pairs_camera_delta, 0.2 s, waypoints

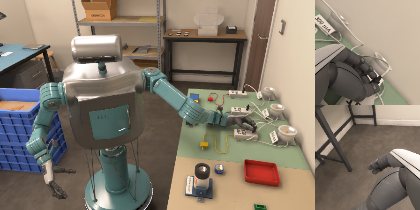R -394 349 1107, 75 52 41, -11 71 -70, 96, tips 15 -12 123, 21 106 124, 4 106 125. L 479 120 1251, 52 49 -70, -85 24 -47, 7, tips 18 -36 124, 25 -59 125, 7 -57 124. Base. Camera 1591, -3 -87 -50

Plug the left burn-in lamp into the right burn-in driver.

R: position x=+0 y=+0 z=+0 | L: position x=+0 y=+1 z=+0 rotation rx=+0.1 ry=+0.0 rz=+0.0 grip=-7 thumb thumb_x=-1 thumb_y=-11 thumb_z=-3 index index_x=-2 index_y=+7 index_z=-2 middle middle_x=+0 middle_y=+4 middle_z=-1 | base forward=+0 left=+0 turn_left=+0.0
